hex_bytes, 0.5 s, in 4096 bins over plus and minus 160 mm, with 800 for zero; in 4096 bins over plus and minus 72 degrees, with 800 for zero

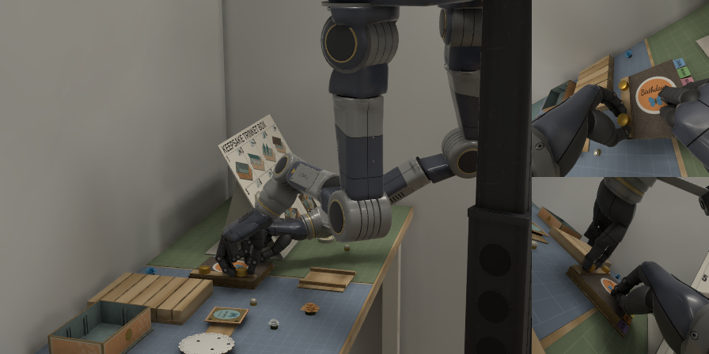R -43 652 1860, -64 75 -17, -73 -66 -18, 0, tips 15 50 121, 25 52 126, 7 54 127, -10 41 61, -22 40 56. L -65 638 1773, 0 100 0, 100 0 5, 23, tips 15 -29 124, 24 -66 125, 6 -68 126, -10 -42 56, -22 -42 51. Base. Camera 678, -1 24 97, 100 2 0

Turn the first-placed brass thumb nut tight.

7FB7FF802800800800FFF8008008008008008008008008008008008008008008008117F87EF8077F52DFC298008008008008008008008008008027FB80F800800800800800800
